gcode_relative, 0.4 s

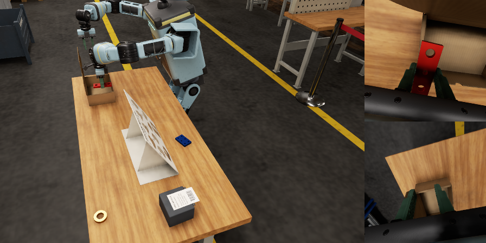R 524 -229 1042, 0 10 -100, -100 0 1, 38. L 490 106 935, 0 0 -100, -9 -100 0, 36. Base. Camera 532 1650 1810, -28 -74 -62, -94 33 3

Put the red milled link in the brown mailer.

T2 G91 G1 X19.2 Y-29.3 Z-74.9 A0.0 B0.2 C4.0 S25.7
